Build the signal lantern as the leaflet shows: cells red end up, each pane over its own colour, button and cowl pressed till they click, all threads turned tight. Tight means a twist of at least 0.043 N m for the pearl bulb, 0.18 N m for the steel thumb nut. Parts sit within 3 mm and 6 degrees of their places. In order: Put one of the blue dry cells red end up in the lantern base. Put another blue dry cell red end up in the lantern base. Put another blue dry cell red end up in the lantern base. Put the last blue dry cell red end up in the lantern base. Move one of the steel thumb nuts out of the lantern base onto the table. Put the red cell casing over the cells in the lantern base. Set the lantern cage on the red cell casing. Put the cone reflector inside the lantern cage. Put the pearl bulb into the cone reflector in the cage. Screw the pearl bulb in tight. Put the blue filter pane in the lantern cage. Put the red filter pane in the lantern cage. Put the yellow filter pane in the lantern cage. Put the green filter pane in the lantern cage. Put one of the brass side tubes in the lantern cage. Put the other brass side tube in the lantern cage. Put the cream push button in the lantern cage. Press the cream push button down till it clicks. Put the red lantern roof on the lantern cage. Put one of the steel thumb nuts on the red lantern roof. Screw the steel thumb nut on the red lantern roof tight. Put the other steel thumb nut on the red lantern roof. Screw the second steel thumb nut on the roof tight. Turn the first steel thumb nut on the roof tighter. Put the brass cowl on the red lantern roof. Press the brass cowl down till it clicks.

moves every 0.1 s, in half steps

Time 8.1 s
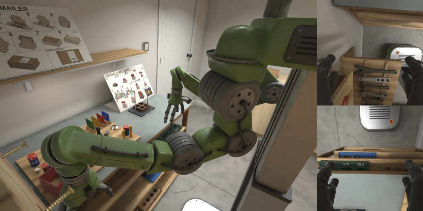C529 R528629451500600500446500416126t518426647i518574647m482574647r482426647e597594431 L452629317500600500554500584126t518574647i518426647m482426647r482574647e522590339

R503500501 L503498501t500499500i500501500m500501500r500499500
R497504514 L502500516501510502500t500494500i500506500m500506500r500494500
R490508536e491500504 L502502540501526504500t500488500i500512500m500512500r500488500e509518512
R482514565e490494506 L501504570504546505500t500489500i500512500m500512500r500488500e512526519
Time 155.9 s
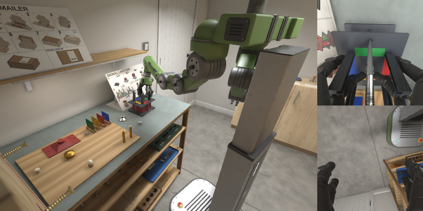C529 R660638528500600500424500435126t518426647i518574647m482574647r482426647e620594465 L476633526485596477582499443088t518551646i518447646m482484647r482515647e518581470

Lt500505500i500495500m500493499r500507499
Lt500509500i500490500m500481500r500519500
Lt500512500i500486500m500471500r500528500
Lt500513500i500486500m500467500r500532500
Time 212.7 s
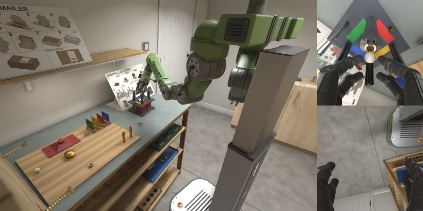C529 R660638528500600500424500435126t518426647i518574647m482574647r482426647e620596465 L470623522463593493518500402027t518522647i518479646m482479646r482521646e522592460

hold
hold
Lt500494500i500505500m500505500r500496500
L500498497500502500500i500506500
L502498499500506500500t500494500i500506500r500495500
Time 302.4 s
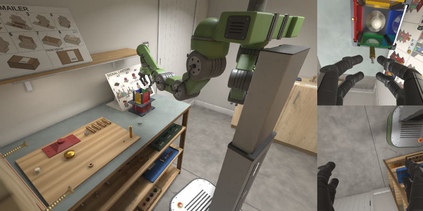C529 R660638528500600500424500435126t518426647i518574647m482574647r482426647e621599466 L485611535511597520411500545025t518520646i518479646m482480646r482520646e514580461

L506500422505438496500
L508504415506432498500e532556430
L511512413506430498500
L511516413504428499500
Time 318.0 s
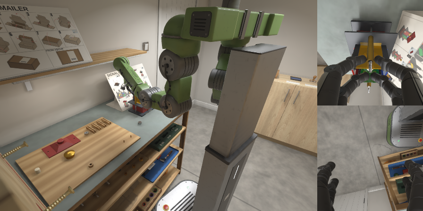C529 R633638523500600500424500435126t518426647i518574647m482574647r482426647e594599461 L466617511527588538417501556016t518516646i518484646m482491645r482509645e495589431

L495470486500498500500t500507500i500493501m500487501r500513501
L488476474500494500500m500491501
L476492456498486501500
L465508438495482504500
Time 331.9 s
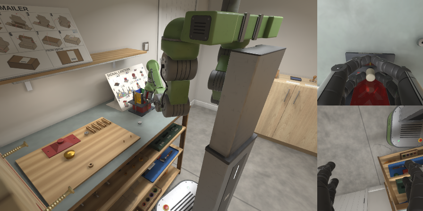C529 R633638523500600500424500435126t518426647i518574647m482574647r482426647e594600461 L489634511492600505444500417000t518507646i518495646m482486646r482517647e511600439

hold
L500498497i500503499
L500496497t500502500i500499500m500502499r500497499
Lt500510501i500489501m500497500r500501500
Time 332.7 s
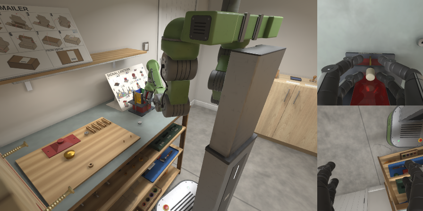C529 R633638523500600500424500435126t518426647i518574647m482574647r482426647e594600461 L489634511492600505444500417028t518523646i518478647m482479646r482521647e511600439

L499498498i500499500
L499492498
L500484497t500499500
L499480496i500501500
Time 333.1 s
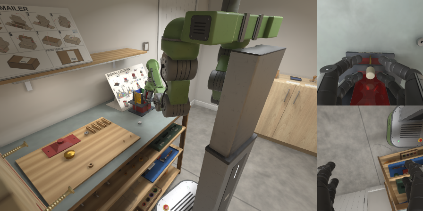C529 R633638523500600500424500435126t518426647i518574647m482574647r482426647e594600461 L489632512492600505444500417030t518523646i518477647m482478646r482521647e511599439

L498482497t500499500
L498490497
hold
hold
Lt500498500i500504500m500502500r500497500
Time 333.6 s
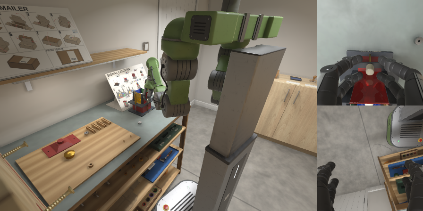C529 R633638523500600500424500435126t518426647i518574647m482574647r482426647e594600461 L489630511492600505444500417028t518522646i518478647m482478646r482521647e511597439

L500498497t500496500i500506500m500505500r500495500
Lt500496500r500495500
Lt500496500i500506499m500505500r500495500
Lt500496500i500506499m500505500r500495500
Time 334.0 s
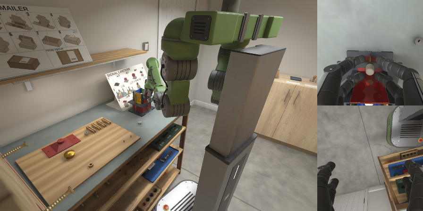C529 R633638523500600500424500435126t518426647i518574647m482574647r482426647e594600461 L489630511492600505444500417018t518517646i518484647m482483646r482516647e511597439

Lt500496500i500506500m500505500r500495500
Lt500496500i500505500m500505500r500494500
L499498498502500499500t500496500i500505500m500505500r500494500
Lt500496500i500505500m500505500r500494500
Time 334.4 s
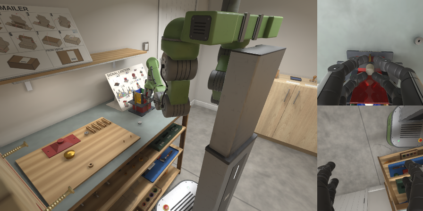C529 R633638523500600500424500435126t518426647i518574647m482574647r482426647e594600461 L489630512493600505444500417007t518512646i518490647m482489647r482510647e511597439

Lt500496500i500505500m500505500r500494500
Lt500496500i500505500m500505500
Lt500496501m500505500
Lt500496501i500502500
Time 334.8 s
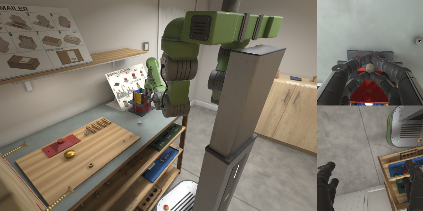C529 R633638523500600500424500435126t518426647i518574647m482574647r482426647e594600461 L489630512493600505444500417000t518508647i518494647m482493647r482506648e511597439

L500500497t500497499i500505498m500505498r500494498
L499502496t500495498i500508497m500508497r500492497
L499506496t500496498i500506497m500507497r500493497
L500510497i500507497m500508497r500493497
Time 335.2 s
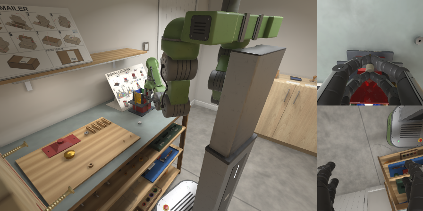C529 R633638523500600500424500435126t518426647i518574647m482574647r482426647e594600461 L489630511493600506444501417000t518507647i518495647m482494647r482506647e511598439

L500514497t500496498r500493497
L500518497m500507497r500493497
L500522497i500506497r500493497
L500526497r500494497
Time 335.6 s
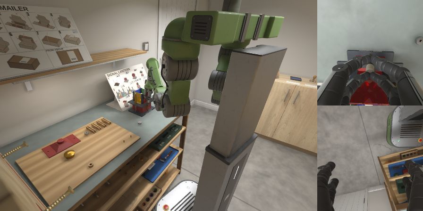C529 R633638523500600500424500435126t518426647i518574647m482574647r482426647e594600461 L489631512492599507444501417000t518507647i518495647m482494647r482506647e511599439

L499528496
L498532497m500506498
Lt500497498
hold
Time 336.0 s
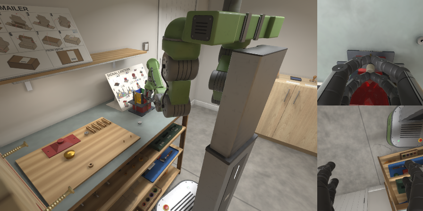C529 R633638523500600500424500435126t518426647i518574647m482574647r482426647e594600461 L489631512491599508444501417000t518507647i518495647m482494646r482507646e511599439

Li500505498
Lr500493499
L499526496m500505499r500494499
L499514496t500503499i500498499m500498500r500501500
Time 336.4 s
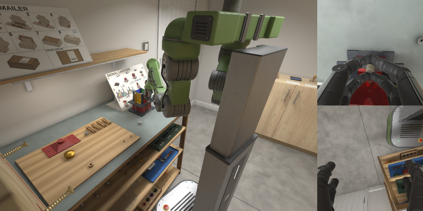C529 R633638523500600500424500435126t518426647i518574647m482574647r482426647e594600461 L489631512491599507444501417000t518507646i518495647m482494646r482507646e511599439

L499498496t500514500i500485500m500486501r500513501
L500478497t500519500i500477500m500478501r500521501
L499458496t500517500m500477501r500522501
L498448491m500486500r500513500
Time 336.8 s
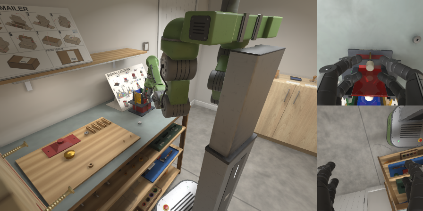C529 R632638524500600500424500435126t518426647i518574647m482574647r482426647e594600461 L489626511493600505444500417036t518526646i518475647m482474647r482526646e511596439

L495454481500498500500m500495500
L485470464501496502500r500501500
L471486446501494502500t500500501
L455496429501490502500t500499501i500501500m500501500r500499500
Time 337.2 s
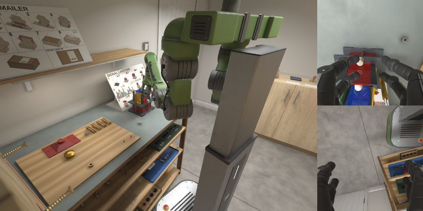C529 R633638523500600500424500435126t518426647i518574647m482574647r482426647e594600461 L485621504492599506446501416041t518528646i518472647m482472647r482528646e511592435

L441500417501488502500
L430504415501486504500
L422506421501486504500
L418508430501484504500
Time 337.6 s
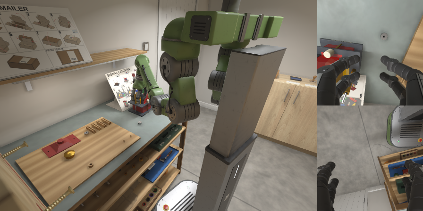C529 R633638523500600500424500435126t518426647i518574647m482574647r482426647e594600461 L470621487489599507455501411039t518527647i518473647m482472647r482528646e509594423

L415508432500484503500
L413510433500484503500
L413512433499486506500
L413514436499486506500
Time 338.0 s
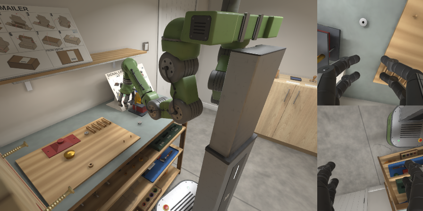C529 R633638523500600500424500435126t518426647i518574647m482574647r482426647e594600461 L452624474486599506464501407039t518527647i518473647m482472647r482528646e505597419

L413514436501484504500
L414516435501484504500
L414516435500484507500
L414516435500484507500
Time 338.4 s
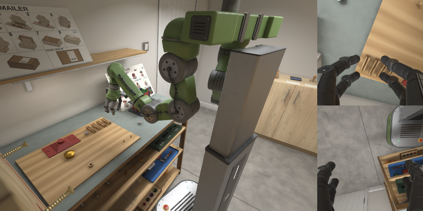C529 R633638523500600500424500435126t518426647i518574647m482574647r482426647e594600461 L433627461483598505475501403039t518527647i518473647m482472647r482528646e499601417

L414516435500484507500
L414516435500484507500
L414514435500486507500
L416514436500486507500
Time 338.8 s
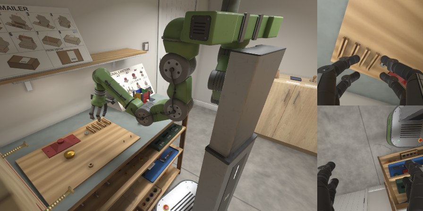C529 R632638523500600500424500435126t518426647i518574647m482574647r482426647e594600461 L415631448479598504486501401039t518527647i518473647m482472647r482528646e492603415

L416516436500484507500
L416516436500484507500
L416514436500484507500
L416514436498486507500
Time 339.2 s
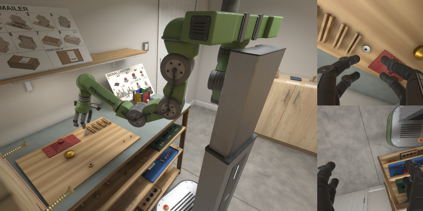C529 R632638523500600500424500435126t518426647i518574647m482574647r482426647e594600461 L397634435475597502497501400039t518527647i518473647m482472647r482528646e482603413

L416516436498486507500
L416516436500484507500
L417514438500484507500
L424512445499486506500
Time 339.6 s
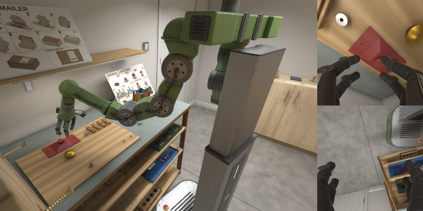C529 R632638523500600500424500435126t518426647i518574647m482574647r482426647e594600461 L379638422472596498507500400039t518527647i518473647m482472647r482528646e471600410

L436510453499488506500
L457514467499492506500
L477516483
L492510493500498503500
